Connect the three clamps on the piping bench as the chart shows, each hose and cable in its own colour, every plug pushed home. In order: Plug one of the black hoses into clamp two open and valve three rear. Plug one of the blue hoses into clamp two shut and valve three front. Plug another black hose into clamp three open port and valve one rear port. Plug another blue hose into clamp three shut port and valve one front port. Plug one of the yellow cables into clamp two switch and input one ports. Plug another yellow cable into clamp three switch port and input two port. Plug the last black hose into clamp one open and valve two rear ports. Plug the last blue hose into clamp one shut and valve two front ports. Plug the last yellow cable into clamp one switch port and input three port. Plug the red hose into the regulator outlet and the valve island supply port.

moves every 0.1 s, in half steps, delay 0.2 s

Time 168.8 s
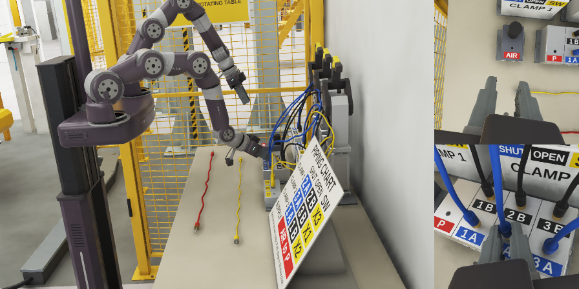C519 R534661670571560536545500411013e473561639 L520619734542590493484499401025e458511721

hold
R495506496
R495500496
hold
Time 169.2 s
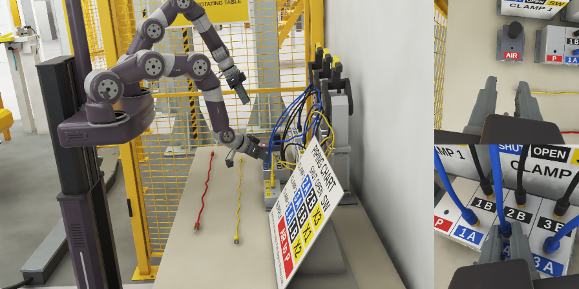C519 R534662670571560536545500411013e473563639 L520619734542590493484499401025e458511721

R495498498
hold
hold
R496500498499500502514 L495500496504504502500
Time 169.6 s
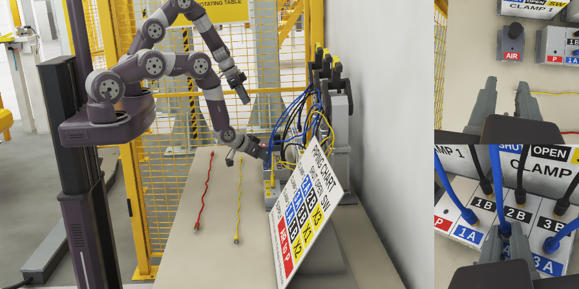C519 R534662670571561535545500411013e473561639 L520619734542590493484499401025e458511721

R495500496499500502512 L494506493505508502500
R495498496 L493514490508512506500
R495496498 L491520485513516506500
R487494494 L493526481515520500500
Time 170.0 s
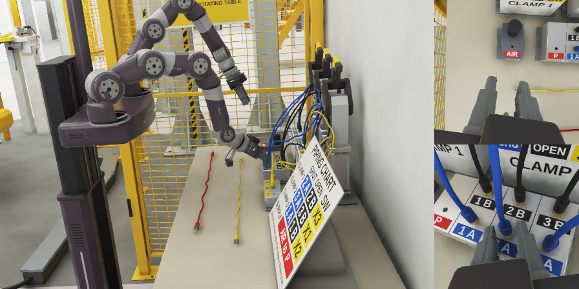C519 R534662670570562535545500410025e473561639 L519620733540591494480502402025e459511721

R481490489498500504500 L494528480515524496500
R468480483495500511500 L490528478518526495500
R458470476492498518500 L489528480520526496500
R452466469487496523500 L488530479521526503500
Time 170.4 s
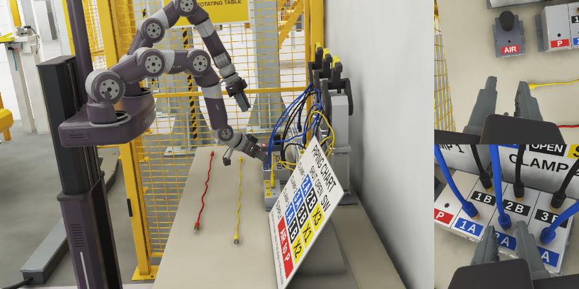C519 R531661668569564534545500410025e472559639 L519627729539592498464513408025e461514718

R453466459487494525500 L485530480524526511500
R461478447485488524500 L487532481526524514500
R469492438482484520500 L490532482526524514500
R475502429483482519500 L490530482526524516500
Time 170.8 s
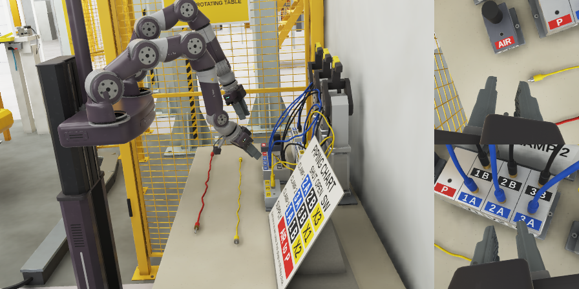C519 R522654662558576531547500412025e470545636 L516633726536593505448524418025e463519714

R478506424483478519500 L489530482526524516500
R480510423482478516500 L487530481524524515500
R478510422482478516500 L487530481523524517500
R480510423484478515500 L486530483522524519500
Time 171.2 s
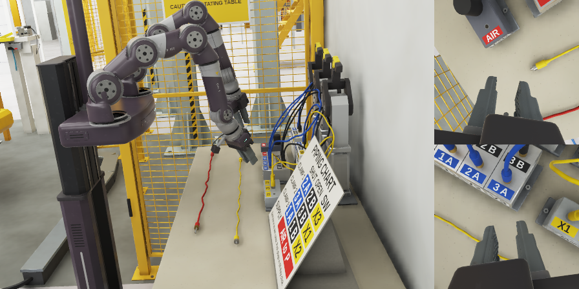C519 R516655646540588526561496421025e472538625 L514642722525595519428532438025e472522708

R481512421483478514500 L488530483521524521500
R482510419477480512500 L490528484521524521500
R481510421473484507500 L490528484522524519500
R484508424470486504500 L490526484520522518500
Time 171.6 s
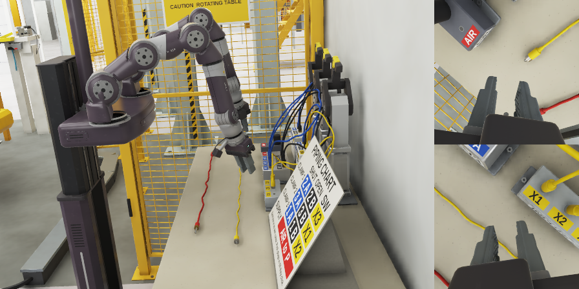C519 R512657629526594520574493433025e475537615 L512649718515594531414528457025e478528700

R485506432470486504500 L491522485519520515500
R483506431470484504500 L489524486521520516500
R482508424464484506500e464524488 L489526486522520519500e508528477
R482508419461484509500 L491526485524520520500
